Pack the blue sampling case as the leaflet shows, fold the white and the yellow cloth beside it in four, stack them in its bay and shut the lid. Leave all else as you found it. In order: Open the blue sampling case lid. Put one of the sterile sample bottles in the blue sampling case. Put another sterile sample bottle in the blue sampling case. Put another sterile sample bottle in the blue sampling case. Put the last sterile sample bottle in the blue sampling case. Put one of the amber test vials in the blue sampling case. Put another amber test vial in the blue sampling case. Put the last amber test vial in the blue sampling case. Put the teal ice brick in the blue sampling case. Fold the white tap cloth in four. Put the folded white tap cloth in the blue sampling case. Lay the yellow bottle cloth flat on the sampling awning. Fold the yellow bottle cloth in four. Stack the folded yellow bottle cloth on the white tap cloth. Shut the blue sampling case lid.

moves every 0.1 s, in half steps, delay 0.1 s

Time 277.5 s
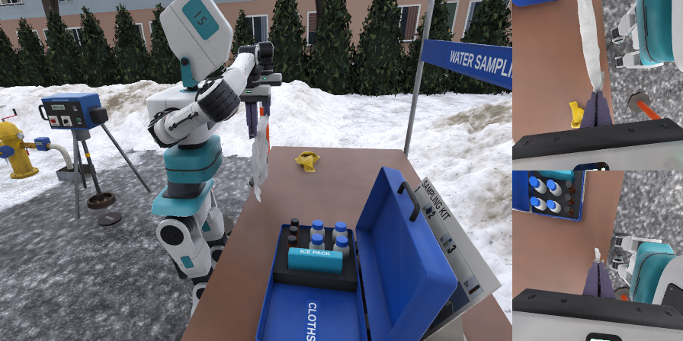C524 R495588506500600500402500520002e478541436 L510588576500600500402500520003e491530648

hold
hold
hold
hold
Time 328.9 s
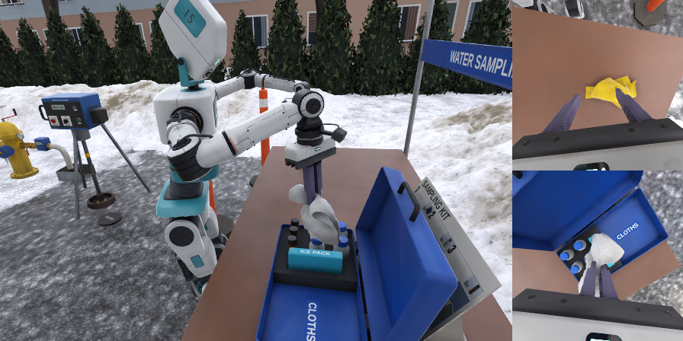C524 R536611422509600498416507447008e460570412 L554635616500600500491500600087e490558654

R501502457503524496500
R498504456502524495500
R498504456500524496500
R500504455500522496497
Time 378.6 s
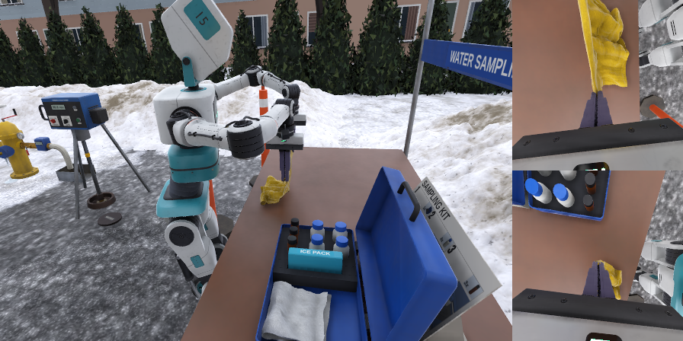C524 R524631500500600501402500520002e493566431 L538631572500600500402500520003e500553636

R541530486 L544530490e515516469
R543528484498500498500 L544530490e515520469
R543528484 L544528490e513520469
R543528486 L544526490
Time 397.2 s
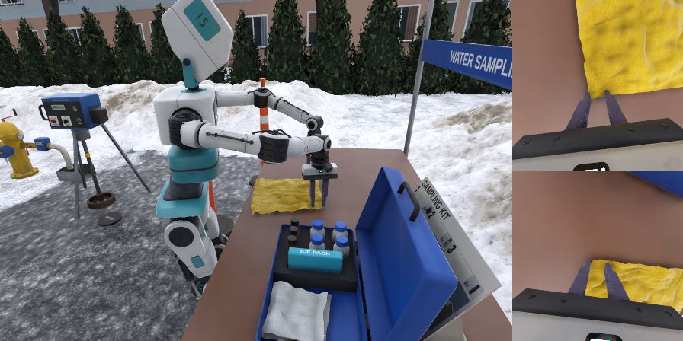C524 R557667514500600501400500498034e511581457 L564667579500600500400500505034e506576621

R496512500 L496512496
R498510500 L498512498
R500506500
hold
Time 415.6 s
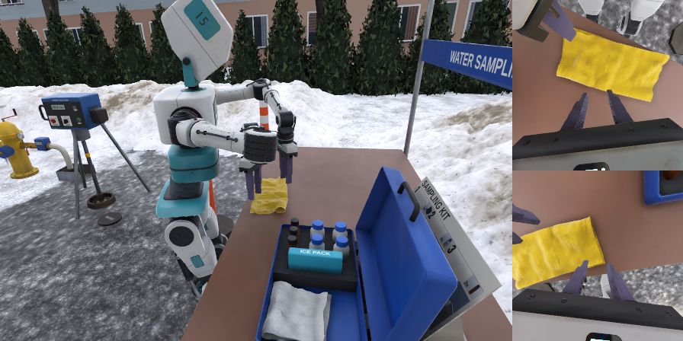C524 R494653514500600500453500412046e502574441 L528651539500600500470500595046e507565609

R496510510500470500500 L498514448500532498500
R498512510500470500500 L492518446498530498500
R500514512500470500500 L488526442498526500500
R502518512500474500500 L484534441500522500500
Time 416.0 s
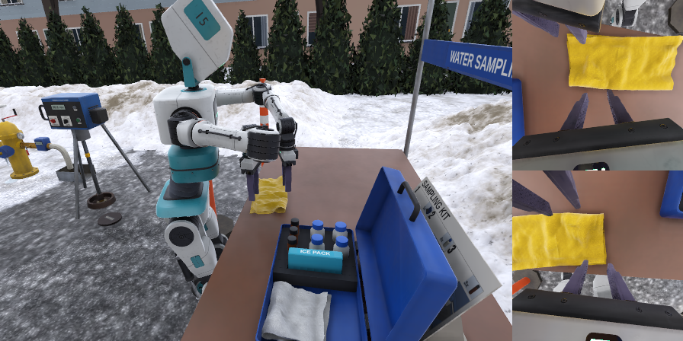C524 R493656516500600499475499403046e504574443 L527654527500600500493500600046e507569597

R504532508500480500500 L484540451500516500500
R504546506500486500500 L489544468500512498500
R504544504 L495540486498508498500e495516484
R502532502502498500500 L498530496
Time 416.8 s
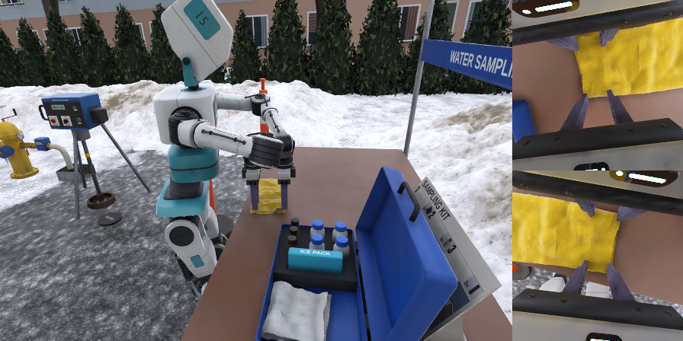C524 R494667518500600500492500400046e506580447 L524667516501600500508500600046e504577585

hold
hold
L500498500
hold
L500498500
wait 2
R500506502 L498506500
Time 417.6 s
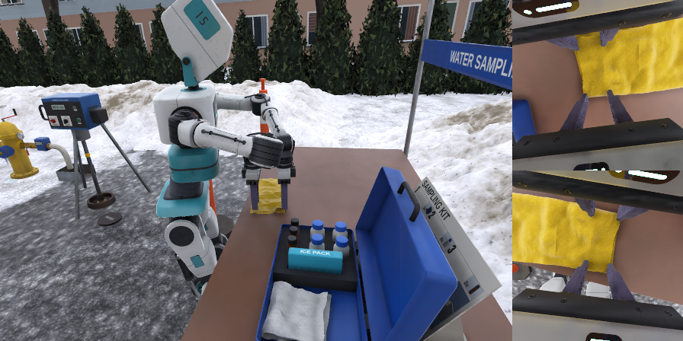C524 R494667518500600500492500400046e505580446 L524667516501600500508500600046e504577586

R500512504 L498514500
R502514506 L498516500502500502500
R502512506 L498514502
R500508502
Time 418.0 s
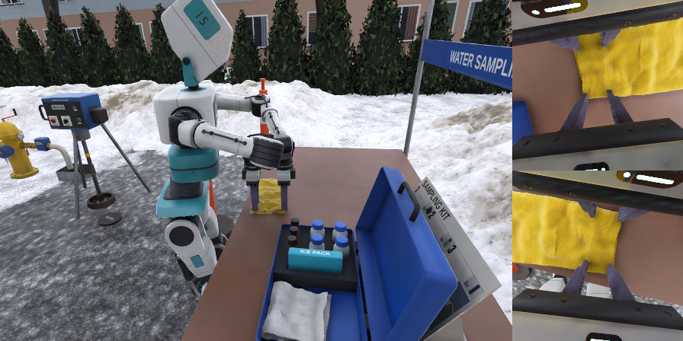C524 R494669519500600500492500400046e506581448 L523669516500600500508500600046e504578585

L500504500
hold
hold
hold
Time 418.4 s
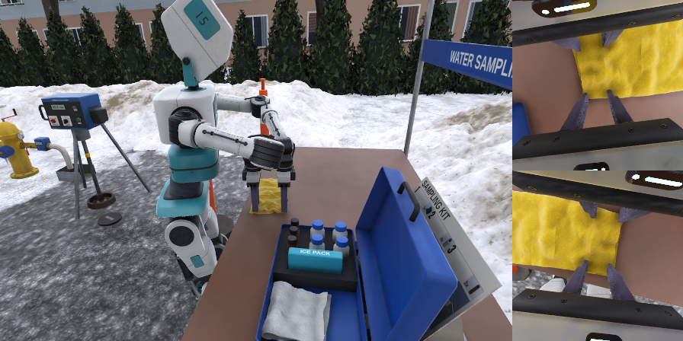C524 R494670519500600500492500400046e506582448 L523670516500600501508499600046e504579585

R500502500 L500502500
R500504500 L500506500
R500504500
R500504500 L500504500
L500504500
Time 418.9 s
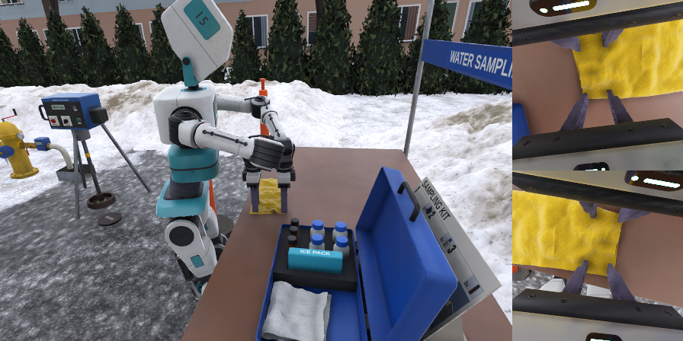C524 R494671519500600500492500400046e506582448 L523671516500600501508499600046e504580585

R500504500
L500506500
R500504500
hold
L500508502
R500506500
hold
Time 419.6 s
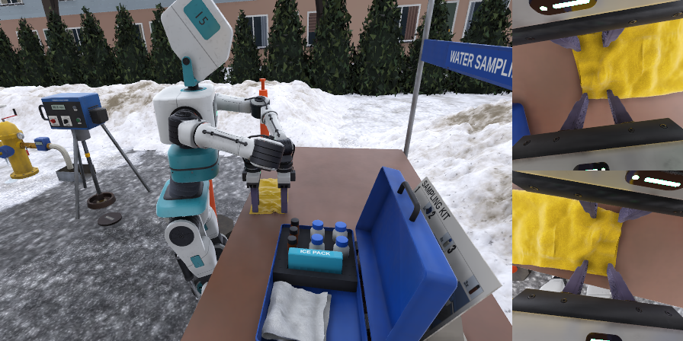C524 R494671519500600500492500400046e506583448 L523671516500600500508500600046e504580585

hold
R500504500500500502494 L500506500500500500494
hold
R500506500
L498508502
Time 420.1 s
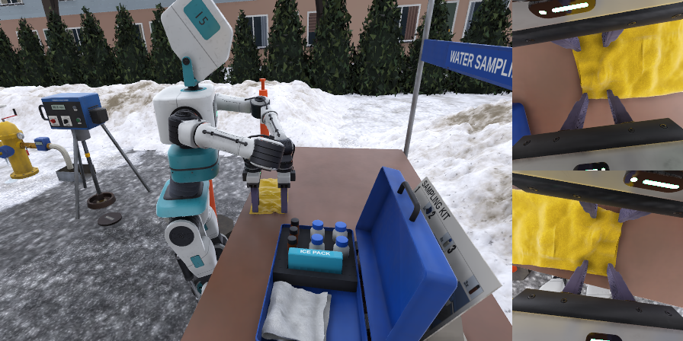C524 R494671519500600500492499400046e506583448 L523671516500600500508500600046e504580585

hold
R500506500500500500494 L500506502502500500494
hold
R500506500500500500494 L500508502502500500494
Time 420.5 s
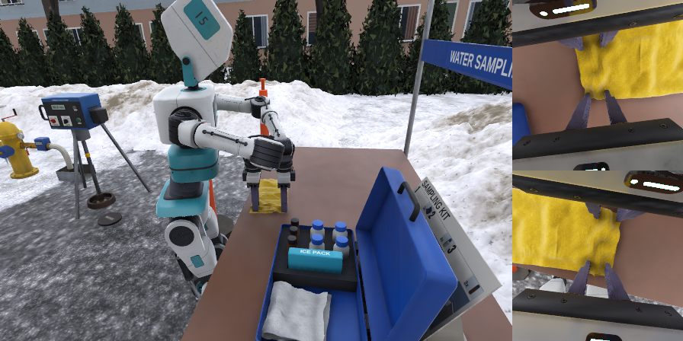C524 R494671519500600500492500400034e506583448 L523671516500600500508500600034e504580585

hold
R502506500500500500494 L498508502502500502494
hold
R500506498500500500494 L500508504500500500494
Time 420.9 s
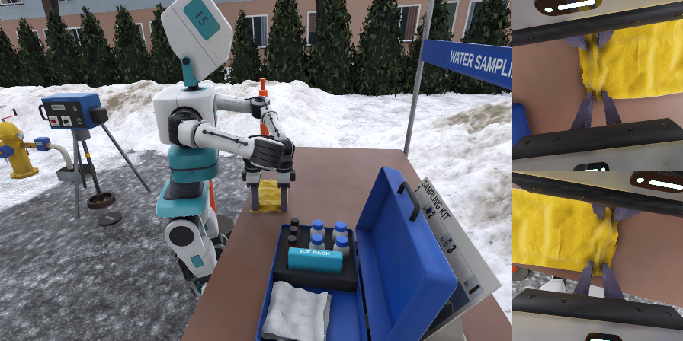C524 R494671519500600499492499400023e506583449 L523671516500600500508500600023e504580585

hold
R500506500500500500494 L500508504502500500494
hold
R500508500500500500496 L500508502502500500496
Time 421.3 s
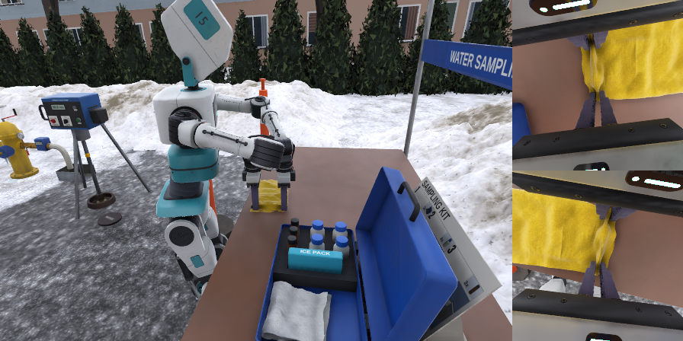C524 R494671519500600499492499400012e506583449 L523671516500600499508501600012e504580585

hold
R500506498500500502497 L500508502500500500497
hold
hold
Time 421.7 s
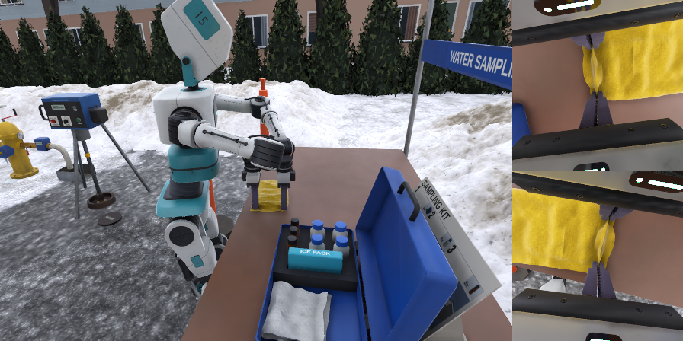C524 R494671520500600499492499400004e506583449 L523671516500600500508500600004e504580585

R500508498
L500508502502500502497
R500508498500500500504
hold
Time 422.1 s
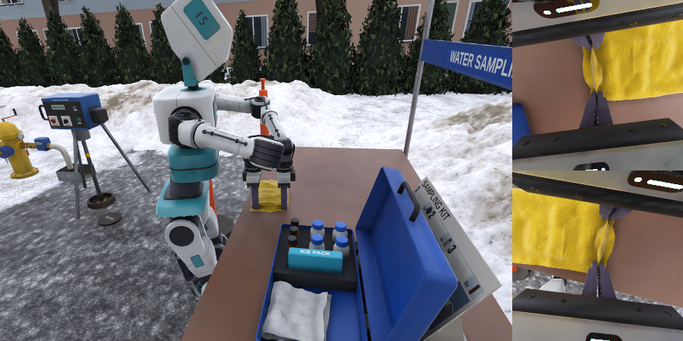C524 R494671520500600500492500400004e506583448 L523671516500600500508500600003e504580585

L500508502500500500504
R500506498
hold
R500508498
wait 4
R500492502 L500494504
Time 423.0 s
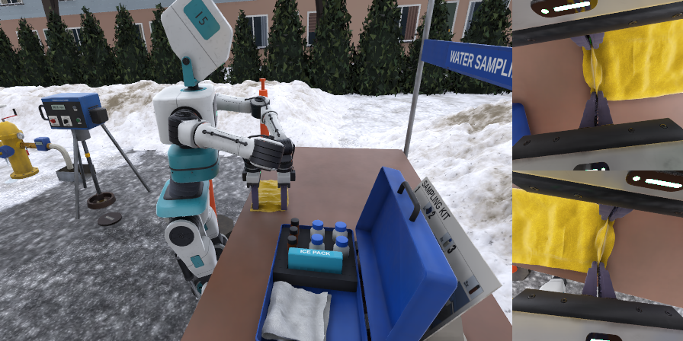C524 R494671520500600500492500400004e506583448 L523671516500600500508500600004e504580585

R500478506 L500480508502500500500
R501466514 L501466514
R501462518 L501462518
R503466522 L503466522
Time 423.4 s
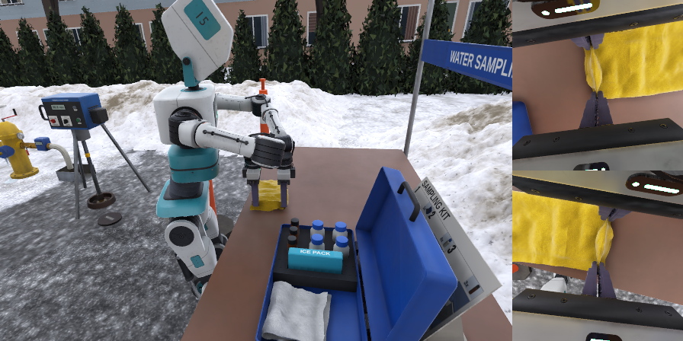C524 R494666521500600500492500400004e507581449 L523667518500600500508500600003e505577587

R503474520 L503474520
R500486512 L500486512
hold
R500500500502500500500
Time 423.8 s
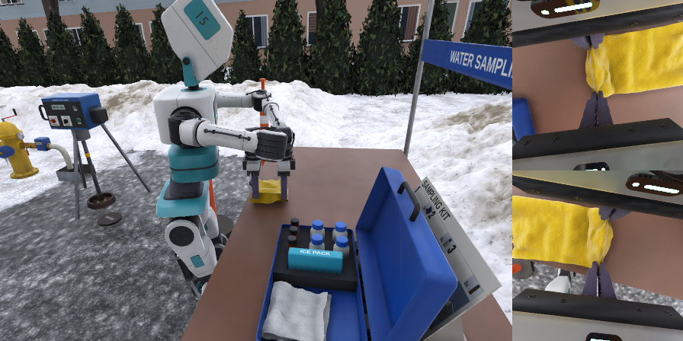C524 R494661525500600499492499400004e509578453 L524661522500600500508500600003e506574592

hold
hold
hold
L500500500
R500498504 L500496504
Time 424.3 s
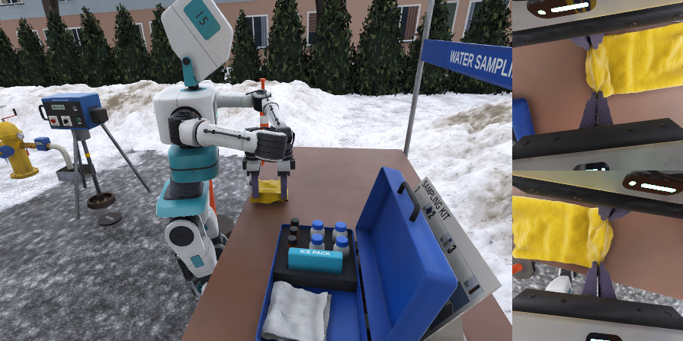C524 R494661525500600500492500400004e509578452 L524661522500600501508499600003e506574592

R500494510 L500492510
R503488516 L503486516
R503482524 L505480522
R505478530 L505476530
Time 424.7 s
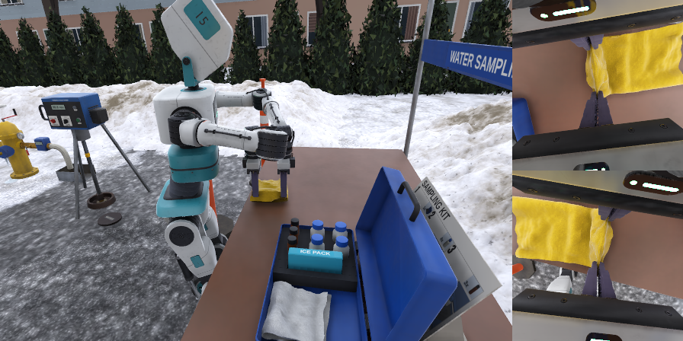C524 R495659527500600500492500400004e510577454 L524659524500600501508499600003e506573594

R506476538 L505474536e503476536
R504476540 L506476540e502474542
R504478540 L506476542500500500500
R506480542 L506476542
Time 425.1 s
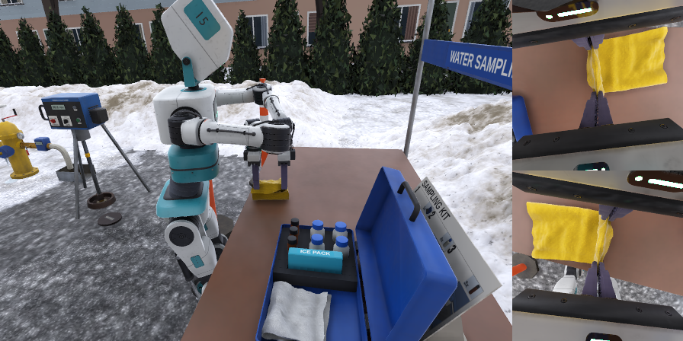C524 R496654534500600500492500400004e513575462 L525654531500600500508500600003e507568602

R506480544 L506480544
R506488544 L504488546
R506498546 L504498548
R506508546 L506508548
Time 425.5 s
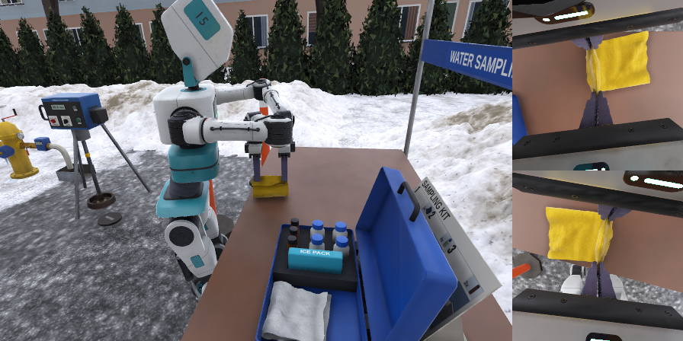C524 R497650544500600500492500400004e516573472 L526649541500600500508500600003e507565612

R506516544 L506516546e495500536
R506520542 L506520544e494500538
R504522542 L506522542e494508538
R504524540 L504526542e493512536
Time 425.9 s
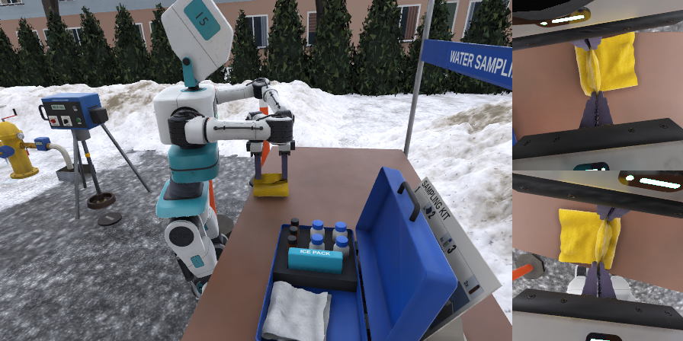C524 R498653554500600500492500400004e517576482 L527652551500600500508500600003e506565621

R506526538 L504528540e493510532
R505528536 L506530538e493514530
R503532536 L505532536e493516528
R503530534 L505532534e493510524
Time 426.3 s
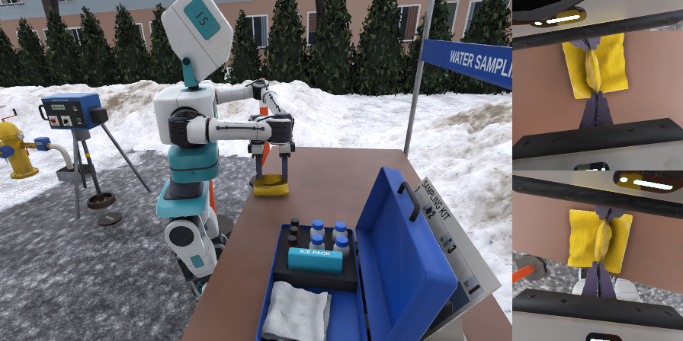C524 R499659562500600500492500400004e517579490 L528658560500600500508500600003e505568628

R503526528 L503528530
R503522522 L503522524
R503516516 L503518516
R500512510 L500512510
